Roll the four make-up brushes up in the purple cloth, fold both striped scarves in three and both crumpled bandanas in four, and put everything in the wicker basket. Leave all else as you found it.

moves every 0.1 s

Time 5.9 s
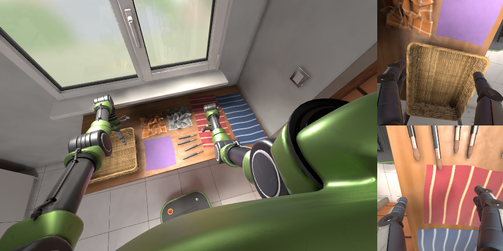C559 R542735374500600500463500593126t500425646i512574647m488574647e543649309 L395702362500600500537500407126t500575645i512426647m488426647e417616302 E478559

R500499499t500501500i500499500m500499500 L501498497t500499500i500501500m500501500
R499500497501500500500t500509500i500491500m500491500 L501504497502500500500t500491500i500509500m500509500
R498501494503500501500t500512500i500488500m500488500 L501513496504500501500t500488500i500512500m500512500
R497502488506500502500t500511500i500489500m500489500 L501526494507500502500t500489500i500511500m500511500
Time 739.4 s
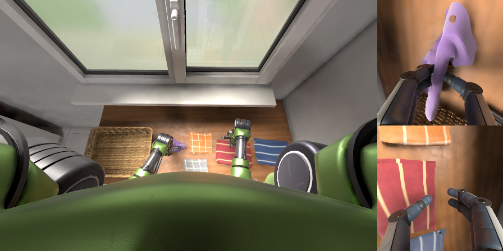C569 R571737322500596529501471596030t500476646i512522647m488523647e552656241 L468749314500590544500544410000t500505642i512495645m488494645e436654234 E500569

R500515500e500516500 L500500499e497514494
R500510500e500510500 Le498509496
hold
hold
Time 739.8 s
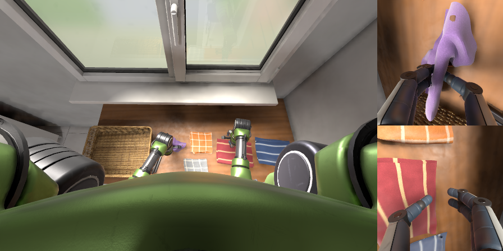C569 R571737322500596529501471596030t500476646i512522647m488523647e552656241 L468745314500590544500544410000t500505642i512495645m488494645e435654233 E500569

hold
hold
hold
hold
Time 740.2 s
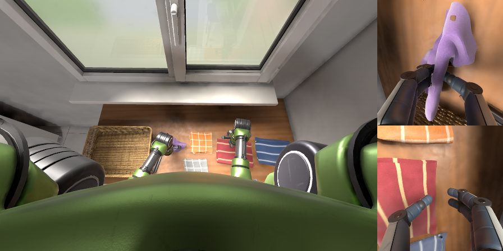C569 R571737322500596529501471596030t500476646i512522647m488523647e552656242 L468745314500590544500544410000t500505642i512495645m488494645e435654233 E500569

R494499500500502501500 L500500499501500500500
R488498501499504501500
R478497504499508502500 L500500498502500500500
R471497505498511503500 L500500497502500500500
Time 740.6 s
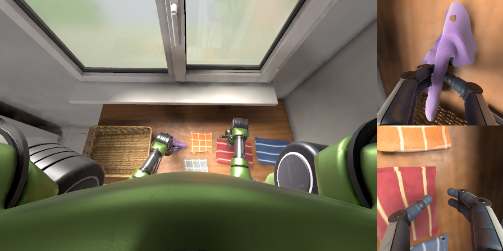C569 R566737323500596528507472596030t500476646i512522647m488523647e553656242 L468745314500589545500545411000t500505642i512495645m488494645e435654232 E500569

R465497506498513503500 L500500497503500500500
R463497506498514504500 L500500497503500500500
R462497507498515504500 L500500497504500499500
R461497507497515505500 L500500496
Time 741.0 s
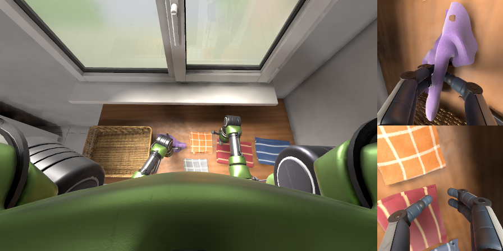C569 R555736325501597526522474594030t500476646i512522647m488523647e555656244 L468745313500588548500548412000t500505642i512495645m488494645e434653231 E500569

R461497507497515505500 L500500496503501500500
R461497506497515505500 L500499496503501500500
R462498506498515505500 L500500496504500500500
R463498506498515505500 L500500497504500500500
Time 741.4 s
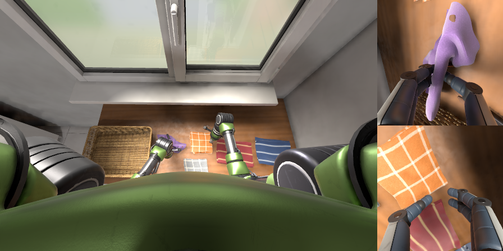C569 R540735327501598522542479589030t500476646i512522647m488523647e556656247 L468745312500586551500551414000t500505642i512495645m488494645e432652229 E500569

R463499506498515504500 L500500496504500500500
R463499506497515504500 L500500496503500500500
R464499506497515503500 L500500496503500500500
R465499506496515503500 L500500496503500500500
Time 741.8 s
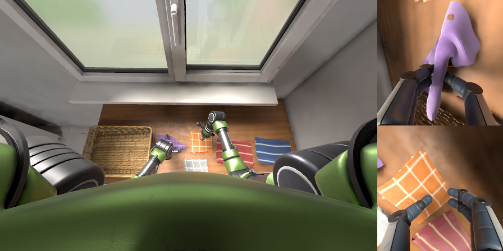C569 R529735330501598519556483581030t500476646i512522647m488523647e555656251 L468745311500584554500554416000t500505642i512495645m488494645e431652227 E500569

R466499506496515503500 L501499496503500500500
R466499507496515503500 L500499496503500500500
R466499506496515503500 L500499496503500500500
R466499506496515503500 L500500495503500500500
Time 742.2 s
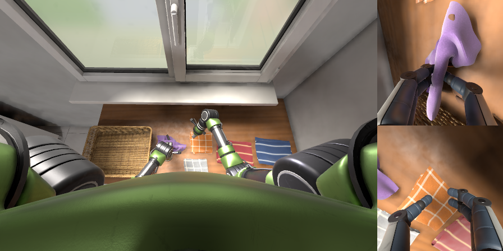C569 R516735332502599513572489569030t500476646i512522647m488523647e554656257 L468745310500582557500557418000t500505642i512495645m488494645e429651226 E500569

R466500504496515503500 L500500495503500500500
R465499504497515503500 L500500496503500500500
R464499503497515503500 L500500496503500500500
R463499503497514503500 L501500496503500500500
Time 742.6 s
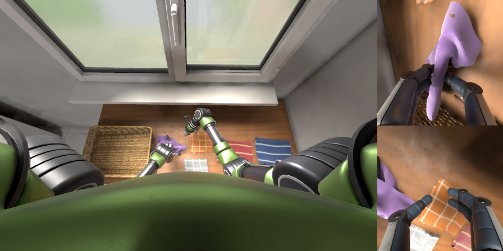C569 R506735334501600509582493557030t500476646i512522647m488523647e552656262 L468745309500580560500560420000t500505642i512495645m488494645e427650225 E500569

R461500501496510502500 L501499496503500500500
R459502500496507501500 L500499496503500500500
R456503499497504501500 L500499496
R455505499497502501500 L500500496502500500500
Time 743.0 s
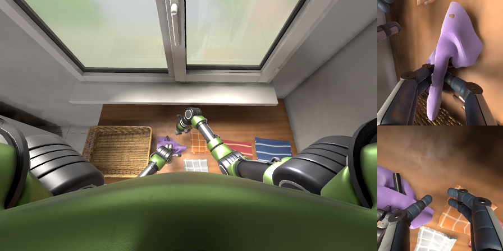C569 R492736334501600505587497549030t500476646i512522647m488523647e547655268 L468745308500578562500562422000t500505642i512495645m488494645e425650224 E500569

R455507498497501501500
R455509498497501501500 L500500497502500500500
R456510497497502501500
R457511496 L501499497
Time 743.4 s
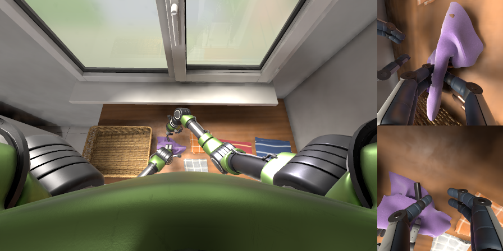C569 R474739334501600501588499547030t500476646i512522647m488523647e539652276 L468745307500577564500564423000t500505642i512495645m488494645e424649224 E500569

R461512491498501501500
R465512486
R473510485499500500500 L500500499
R481508486499500500500
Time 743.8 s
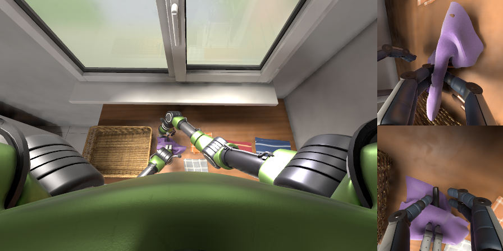C569 R463744330501600499588500547030t500476646i512522647m488523647e530648281 L468745307500577564500564423000t500505642i512495645m488494645e423649224 E500569

R489505491
L501499499
R499500498500500501500
R501499499
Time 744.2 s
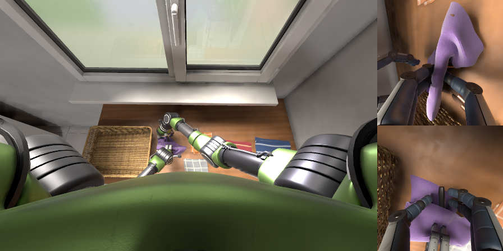C569 R461745328500600498589501546030t500476646i512522647m488523647e528647282 L468745307500577564500564423000t500505642i512495645m488494645e423649224 E500569

hold
hold
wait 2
R502500499
hold
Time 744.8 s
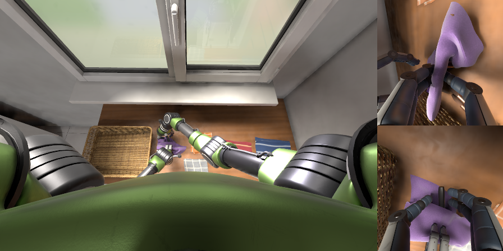C569 R461745328500600498589501546030t500476646i512522647m488523647e528648282 L468745307500577564500564423000t500505642i512495645m488494645e423649224 E500569

hold
hold
hold
R501499499
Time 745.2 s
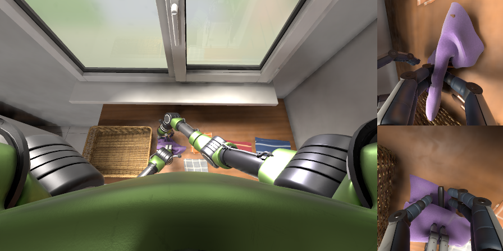C569 R461745328500600498589501546030t500476646i512522647m488523647e528648282 L468745307500577564500564423000t500505642i512495645m488494645e423649224 E500569

hold
hold
hold
hold
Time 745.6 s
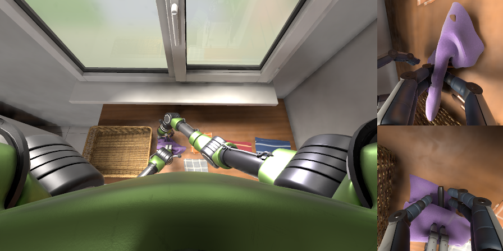C569 R461745328500600498589501546030t500476646i512522647m488523647e529648282 L468745307500577564500564423000t500505642i512495645m488494645e423649224 E500569

hold
hold
hold
hold
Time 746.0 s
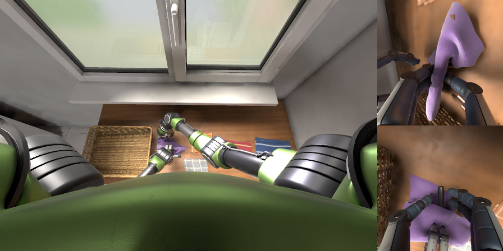C569 R461745328500600498589501546030t500476646i512522647m488523647e529648282 L468745307500577564500564423000t500505642i512495645m488494645e423649224 E500569

hold
hold
hold
hold
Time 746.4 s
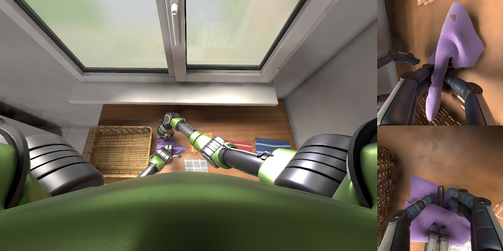C569 R461745328500600498589501546030t500476646i512522647m488523647e529648282 L468745307500577564500564423000t500505642i512495645m488494645e423649224 E500569

hold
hold
R501501499
R501503499500501500500
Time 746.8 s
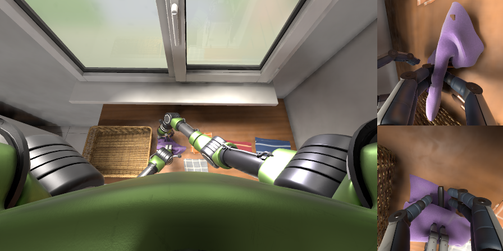C569 R461745328500600498589501546030t500476646i512522647m488523647e529648282 L468745307500577564500564423000t500505642i512495645m488494645e423649224 E500569

R502505498
R502505498500502500500
R502506497500502500500
R502506498500502500500
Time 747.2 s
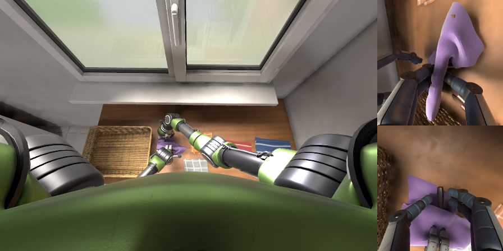C569 R462747328500600498589501545030t500476646i512522647m488523647e528647282 L468745307500577564500564423000t500505642i512495645m488494645e423649224 E500569

R502506497500502500500
R502506497500502500500
R502506497500502500500
R502506498500502500500
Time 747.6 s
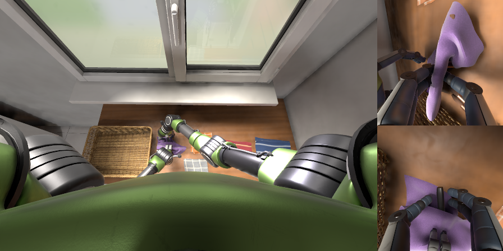C569 R462749327500600498590501543030t500476646i512522647m488523647e528647282 L468745307500577564500564423000t500505642i512495645m488494645e423649224 E500569

R502507498500502500500
R502506498501502500500
R502505498
hold
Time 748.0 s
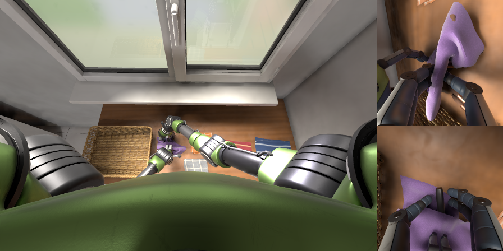C569 R462751327500600498591500541030t500476646i512522647m488523647e527647283 L468745307500577564500564423000t500505642i512495645m488494645e423649224 E500569

hold
hold
hold
Rt500506500i500495500m500495500
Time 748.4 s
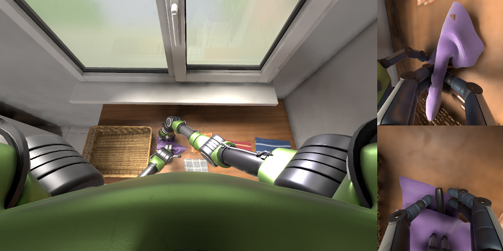C569 R463752327500600499591500541030t500476646i512522647m488523647e527647283 L468745307500577564500564423000t500505642i512495645m488494645e423649224 E500569

hold
Rt500506500i500495500m500495500
Rt500506500i500495500m500495500
Rt500506500i500495500m500495500
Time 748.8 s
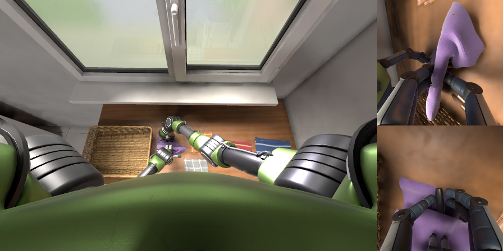C569 R463752327500600499591500541019t500482646i512518647m488518647e527647283 L468745307500577564500564423000t500505642i512495645m488494645e423649224 E500569

Rt500506500i500495500m500495500
Ri500495500m500495500
Rt500506498i500496499m500496499
Rt500512495i500491497m500491497
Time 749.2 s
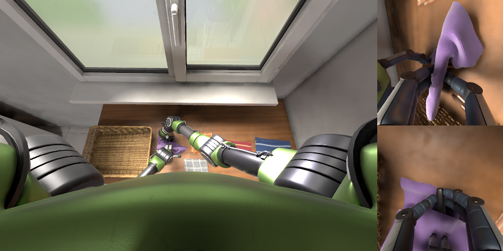C569 R463752327500600499591500541011t500486647i512514647m488515647e527647283 L468745307500577564500564423000t500505642i512495645m488494645e423649224 E500569

Rt500518491i500487494m500486494
Rt500519491i500486494
hold
hold
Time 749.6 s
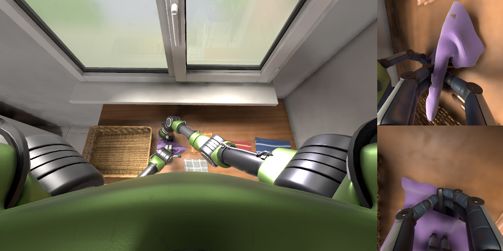C569 R463752327500600499591500541009t500488645i512513647m488514647e527647283 L468745307500577564500564423000t500505642i512495645m488494645e423649224 E500569

Rt500517492
hold
hold
hold
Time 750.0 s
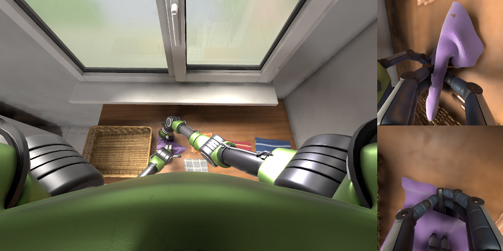C569 R463752327500600499591500541009t500488645i512513647m488514647e527647283 L468745307500577564500564423000t500505642i512495645m488494645e423649224 E500569

hold
hold
hold
hold
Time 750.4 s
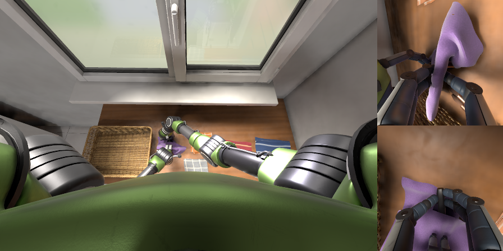C569 R463752327500600499591500541009t500488645i512513647m488514647e527647283 L468745307500577564500564423000t500505642i512495645m488494645e423649224 E500569

hold
hold
hold
hold
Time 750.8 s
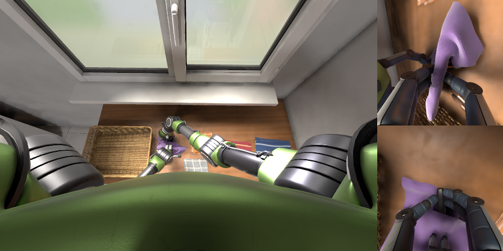C569 R463752327500600499591500541009t500488645i512513647m488514647e527647283 L468745307500577564500564423000t500505642i512495645m488494645e423649224 E500569

hold
hold
hold
hold
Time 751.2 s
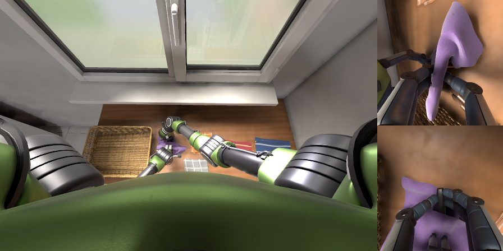C569 R463752327500600499591500541009t500488645i512513647m488514647e527647283 L468745307500577564500564423000t500505642i512495645m488494645e423649224 E500569

hold
hold
hold
hold
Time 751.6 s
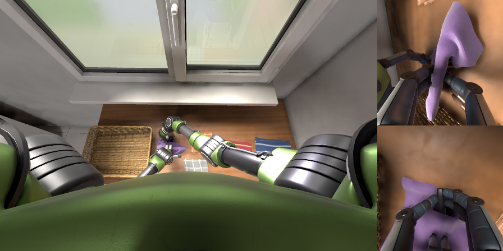C569 R463752327500600499591500541009t500488645i512513647m488514647e527647283 L468745307500577564500564423000t500505642i512495645m488494645e423649224 E500569

hold
hold
hold
hold
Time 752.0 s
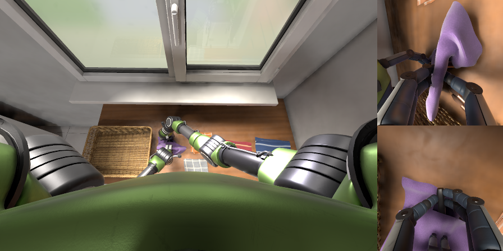C569 R463752327500600499591500541009t500488645i512513647m488514647e527647283 L468745307500577564500564423000t500505642i512495645m488494645e423649224 E500569

hold
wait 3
R500500500
R499500502
R499499504
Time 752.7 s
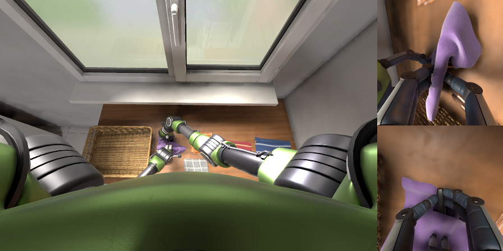C569 R462752327500600499591500541009t500488645i512513647m488514647e527647283 L468745307500577564500564423000t500505642i512495645m488494645e423649224 E500569

R498499505
R498499506 Lt500501501i500501500m500502500
R498499506 Lt500492496i500509496m500509496
R498499506 Lt500483490i500516492m500516492
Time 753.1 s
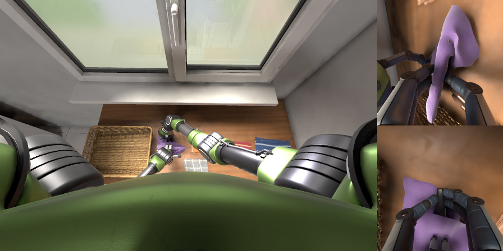C569 R462752329500600498591500541009t500488645i512513647m488514647e525645286 L468745307500577564500564423000t500506643i512494646m488494646e424649224 E500569

R498499507 Lt500481489i500518491m500518491
R497498507
R498499506
R497498507
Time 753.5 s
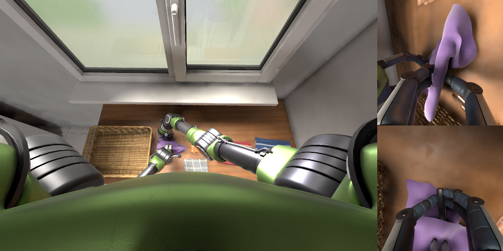C569 R461752331500600498591500541009t500488645i512513647m488514647e523643289 L468745307500577564500564423000t500506642i512495645m488494645e424649224 E500569

R498499507
R497499507
R498499507
R498498507 L501499498500500500500
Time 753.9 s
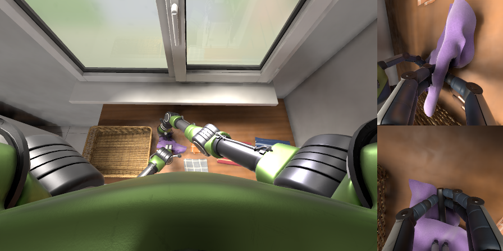C569 R460752333500600498591500541009t500488645i512513647m488514647e520640293 L468745307500577564500564423000t500506642i512495645m488493646e424649224 E500569

R502499497 L501499499
hold
hold
L501499498
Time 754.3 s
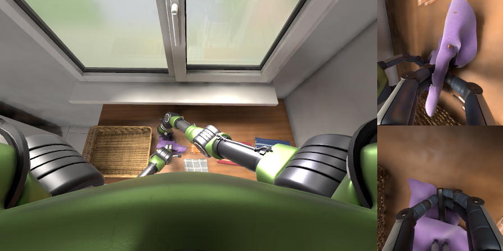C569 R460752332500600498591500541009t500488645i512513647m488514647e521641291 L468745307501577564500564423000t500506642i512496645m488494646e424649224 E500569

hold
hold
Lt500503502i500500501m500502500
Lt500494497i500507497m500509496
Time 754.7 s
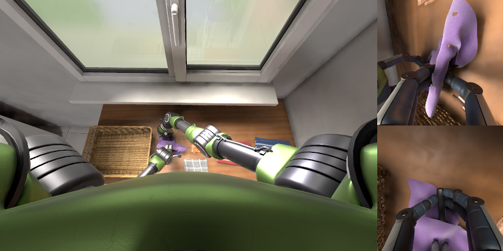C569 R460752332500600498591500541009t500488645i512513647m488514647e521641291 L468745307501577564500564423000t500506642i512496645m488494646e424649224 E500569

Lt500484492i500515493m500517492
Lt500480488i500518490m500520489
hold
Li500517491m500519490
